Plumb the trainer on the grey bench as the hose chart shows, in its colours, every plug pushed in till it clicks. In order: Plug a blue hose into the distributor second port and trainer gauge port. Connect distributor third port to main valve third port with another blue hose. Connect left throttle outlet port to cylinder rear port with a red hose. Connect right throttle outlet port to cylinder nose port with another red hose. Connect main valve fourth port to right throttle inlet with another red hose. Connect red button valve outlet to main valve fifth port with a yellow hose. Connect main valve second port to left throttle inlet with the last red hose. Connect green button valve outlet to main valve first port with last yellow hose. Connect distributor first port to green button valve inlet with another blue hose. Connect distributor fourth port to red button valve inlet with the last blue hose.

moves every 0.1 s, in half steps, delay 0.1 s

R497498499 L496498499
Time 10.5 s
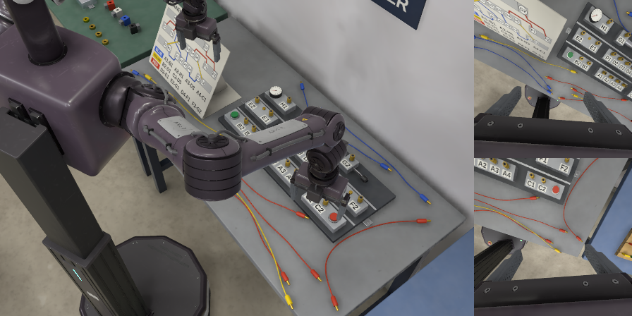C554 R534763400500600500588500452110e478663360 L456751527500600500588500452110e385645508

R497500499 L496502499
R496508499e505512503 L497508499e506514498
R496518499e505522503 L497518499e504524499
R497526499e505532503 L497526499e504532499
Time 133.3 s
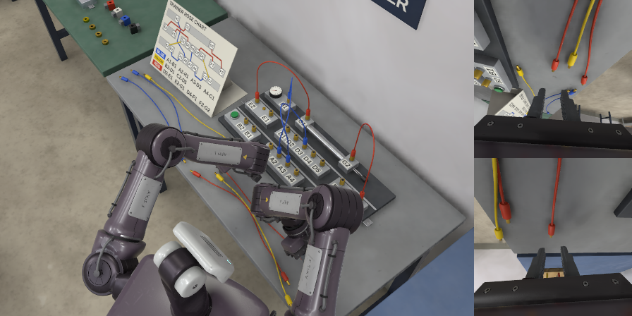C554 R539822385543579455572501570026e534714368 L469817479461575554425509434026e444720414

R499506498496502493500 L501528508500512513500e518538511
L498514501501506508500e512524505
R501500496499500498500 L499502498
R501498496
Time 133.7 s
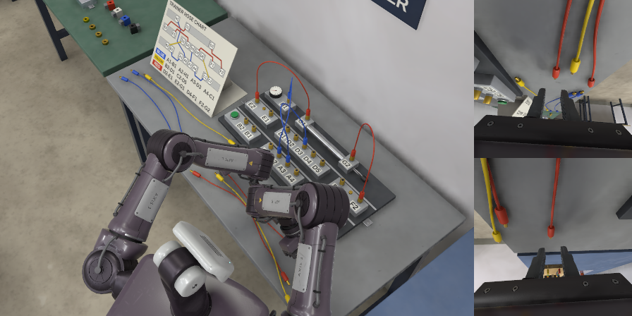C554 R539823386546575452573500569026e529716371 L469823481458571557419500441026e447726416

hold
hold
hold
R499516496 L499516496
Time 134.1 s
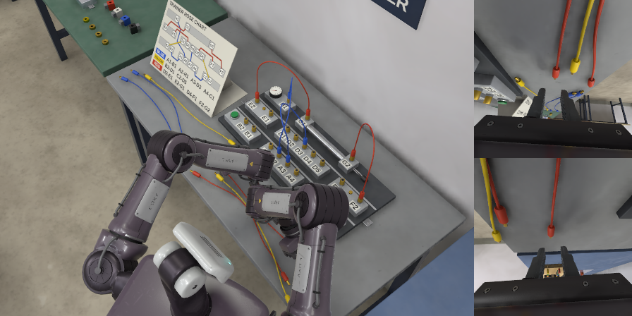C554 R539823385546574452573500569026e529717371 L469823481458571557419500441026e447727416

R499534496 L499532496498500501500
R501538497 L499538498
R502532499 L499532498
R499528498 L499526498e499530511
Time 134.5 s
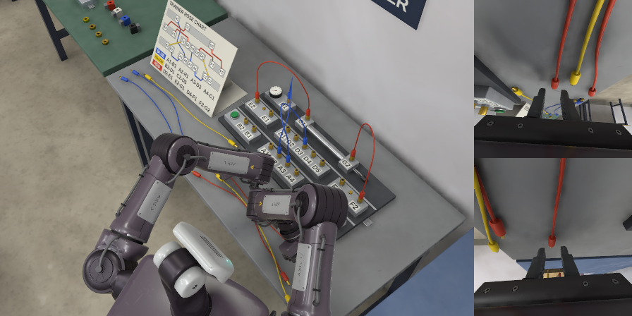C554 R539829385546574451573500569026e529721373 L469829481458571556419499441026e449731417

R499522496500500500500 L499520496e495528512
Le498518507
R499502498 L499502498
hold
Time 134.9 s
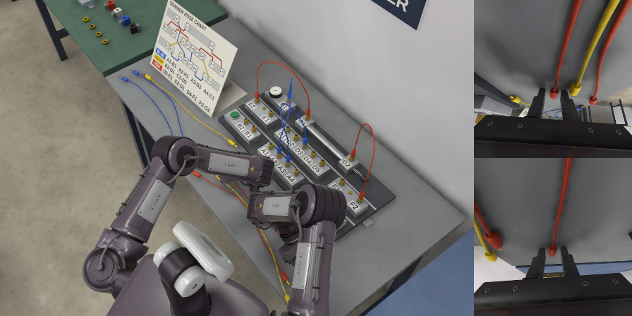C554 R539834385546574451573500569026e530724375 L469833481458571557419500441026e448735419

R499500498500500500474 L499498498500502500474
hold
hold
hold
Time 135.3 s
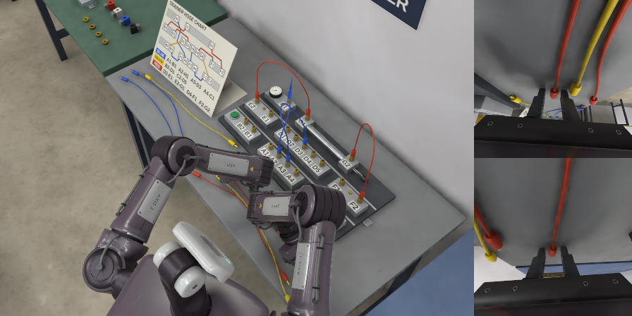C554 R539834385546574451573500569026e529724375 L469833481459571557419499442026e448735419

hold
hold
hold
hold
R499490498503502501500 L502480493501494496500e489498504
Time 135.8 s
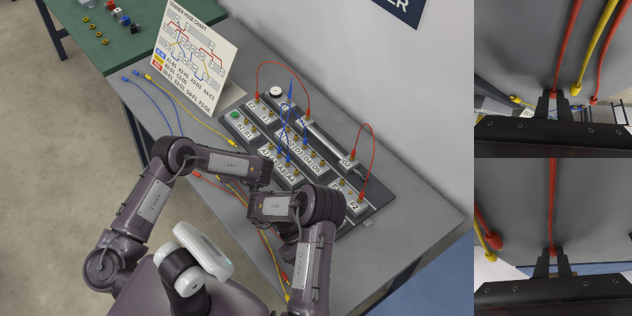C554 R539834385546574451573500569012e529724375 L469834481459571557419499442012e448735419

R501484497507504502500 L503460489501490489500
R502482499516508503500 L503456482500486481500
R504482499522512503500 L503460478501480477500
R506482500525514505500 L507462477502478474500
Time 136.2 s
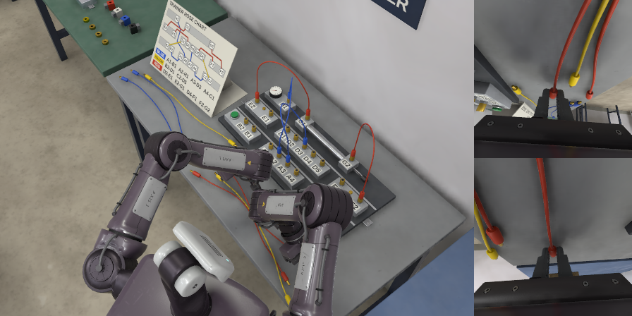C554 R539831385544577454575497566012e533721372 L470827479461574554423506436012e443731419

R509482501525514505500 L509464476501476472500
R509482503525514505500 L510466474500476473500
R512482505525514505500 L510468472500478473500
R515482506527514504500 L510470472501478472500
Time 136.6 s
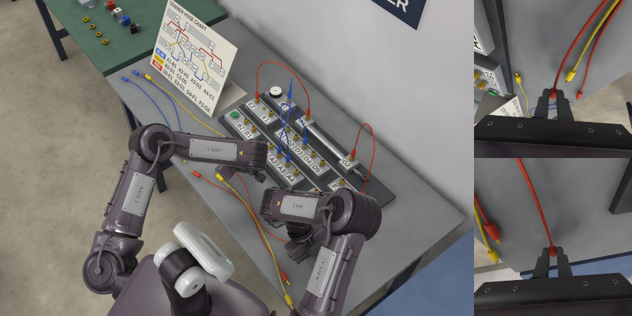C554 R541827386537586465582488557012e545715364 L472820474468581549438521424012e435725420

R518482505527514504500 L512472471501476470500
R521482506525514505500 L514472472499476471500
R522482510525514505500e557502454 L515474474500478473500e472488499
R525482511527516504500 L515476474500478473500e473482494
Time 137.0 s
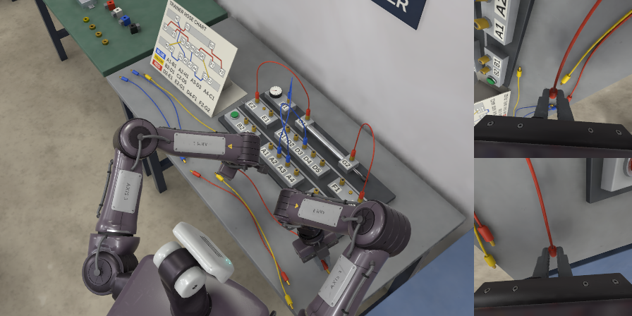C554 R545824388530593479588481544012e556711354 L475813468478587544459533415012e425722421

R525484513527514504500 L517476474500476473500e473486496
R526482515527514504500e548510453 L519478473501476472500e473496500
R528480516525514505500e554524451 L519480475501478472500e473502502
R529480518525514505500 L522482476499478471500e473502502
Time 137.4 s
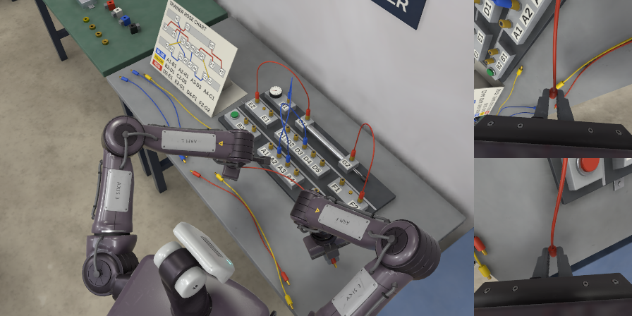C554 R551820391526596495593477530012e567712343 L478809463489590542482540410012e419719420

R528480522527514504500 L524482477499476471500
R524476528527514504500 L527484479501476472500
R521476531525514505500e529522465 L530486482501478472500
R517474534525514505500e529530472 L534490483500478473500
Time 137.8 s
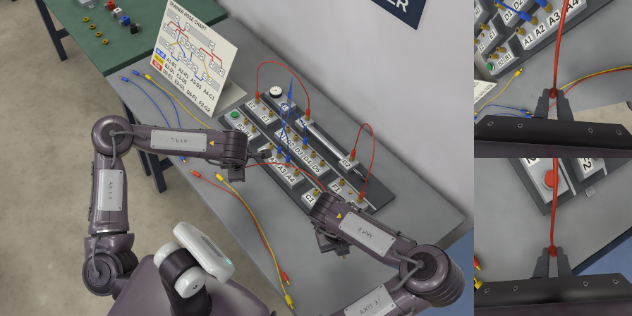C554 R557816396523597512596476515012e576714332 L484805458502591541507541409012e413719420

R516476537527514504500e522526478 L537492486500478473500
R514476542527514504500e518524486 L541496491501478470500
R508478546527514504500e515528495 L542498495501478470500
R505480549527516504500e513524500 L546502498501476472500
